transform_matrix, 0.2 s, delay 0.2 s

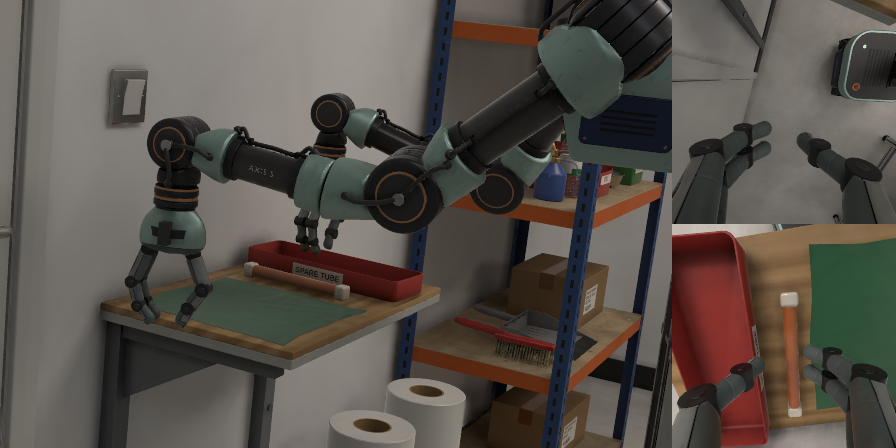R 520 -377 951, 0 0 -100, 36 93 0, 40, tips 0 -29 146, 12 28 147, -12 28 147. L 616 149 933, 0 0 -100, -100 0 0, 26, tips 0 22 146, 12 -21 146, -12 -21 146. Base. Camera 135 1560 1355, 18 -97 -18, -97 -20 11
right matrix: -0.934 0.358 -0.001 0.520 0.358 0.934 0.004 -0.377 0.002 0.004 -1.000 0.951; gripper: 0.040; thumb: 0.000 -0.029 0.146; index: 0.012 0.028 0.147; middle: -0.012 0.028 0.147
left matrix: -0.002 -1.000 0.001 0.616 -1.000 0.002 0.000 0.149 0.000 -0.001 -1.000 0.933; gripper: 0.026; thumb: 0.000 0.022 0.146; index: 0.012 -0.021 0.146; middle: -0.012 -0.021 0.146
base: 0.000 0.000 0.000

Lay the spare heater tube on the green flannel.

right matrix: -0.934 0.358 -0.002 0.523 0.358 0.934 0.004 -0.378 0.004 0.003 -1.000 0.945; gripper: 0.038; thumb: 0.000 -0.027 0.146; index: 0.012 0.027 0.147; middle: -0.012 0.027 0.147
left matrix: -0.002 -1.000 0.000 0.616 -1.000 0.002 0.000 0.149 0.000 0.000 -1.000 0.932; thumb: 0.000 0.023 0.145; index: 0.012 -0.021 0.147; middle: -0.012 -0.021 0.147
